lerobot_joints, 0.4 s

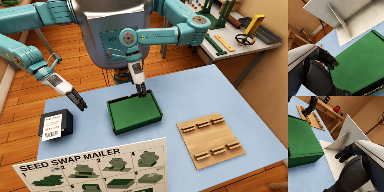R joints 124 84 -120 132 72 -37 21, 452 -260 182, 17 12 -98, 80 56 21, 91, tips 15 -6 124, 21 99 125, 4 100 126. L joints 97 13 -88 113 57 -102 106, 450 3 164, -8 -2 -100, -98 -17 9, 64, tips 15 -7 124, 21 -86 125, 4 -86 126. Torso joints 255. Base. Camera 833 -85 667, -54 18 -82, 31 95 0
{"right_j1.pos": 123.7, "right_j2.pos": 84.5, "right_j3.pos": -119.9, "right_j4.pos": 132.4, "right_j5.pos": 71.5, "right_j6.pos": -36.8, "right_j7.pos": 21.5, "right_grip.pos": 95, "right_thumb_x.pos": 15.0, "right_thumb_y.pos": -6.3, "right_thumb_z.pos": 124.1, "right_index_x.pos": 20.9, "right_index_y.pos": 99.5, "right_index_z.pos": 125.2, "right_middle_x.pos": 3.8, "right_middle_y.pos": 100.0, "right_middle_z.pos": 125.6, "left_j1.pos": 97.1, "left_j2.pos": 13.4, "left_j3.pos": -88.5, "left_j4.pos": 113.5, "left_j5.pos": 57.1, "left_j6.pos": -101.9, "left_j7.pos": 105.9, "left_grip.pos": 67, "left_thumb_x.pos": 15.0, "left_thumb_y.pos": -7.2, "left_thumb_z.pos": 124.2, "left_index_x.pos": 20.8, "left_index_y.pos": -86.0, "left_index_z.pos": 125.0, "left_middle_x.pos": 4.4, "left_middle_y.pos": -86.5, "left_middle_z.pos": 125.7, "t1.pos": 255.0, "forward.pos": 0.0, "left.pos": 0.0, "turn_left.pos": 0.0}

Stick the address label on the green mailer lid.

{"right_j1.pos": 123.7, "right_j2.pos": 84.4, "right_j3.pos": -119.9, "right_j4.pos": 132.5, "right_j5.pos": 71.3, "right_j6.pos": -36.8, "right_j7.pos": 21.7, "right_grip.pos": 95, "right_thumb_x.pos": 15.2, "right_thumb_y.pos": -5.8, "right_thumb_z.pos": 124.0, "right_index_x.pos": 20.8, "right_index_y.pos": 99.5, "right_index_z.pos": 125.1, "right_middle_x.pos": 4.5, "right_middle_y.pos": 99.4, "right_middle_z.pos": 125.3, "left_j1.pos": 97.1, "left_j2.pos": 13.6, "left_j3.pos": -88.5, "left_j4.pos": 113.5, "left_j5.pos": 57.1, "left_j6.pos": -101.8, "left_j7.pos": 105.9, "left_grip.pos": 67, "left_thumb_x.pos": 15.0, "left_thumb_y.pos": -7.1, "left_thumb_z.pos": 124.2, "left_index_x.pos": 21.0, "left_index_y.pos": -85.7, "left_index_z.pos": 124.8, "left_middle_x.pos": 4.4, "left_middle_y.pos": -86.6, "left_middle_z.pos": 125.7, "t1.pos": 255.1, "forward.pos": 9.7, "left.pos": -35.9, "turn_left.pos": 10.0}
